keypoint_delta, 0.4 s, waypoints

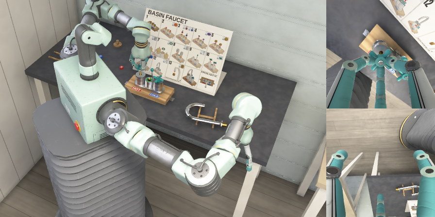R 299 1098 882, 0 100 0, -52 0 85, 142, tips 0 -82 147, 71 41 147, -71 41 147. L -70 1213 1503, -3 99 11, 69 -6 73, 13, tips 0 18 146, 16 -9 146, -6 -3 141. Base. Camera 2205, 2 71 71, 100 -3 0

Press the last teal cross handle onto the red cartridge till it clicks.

R500500500t500500500 L499522500494501492510500512t500483492i486520488m505503497 B500500500
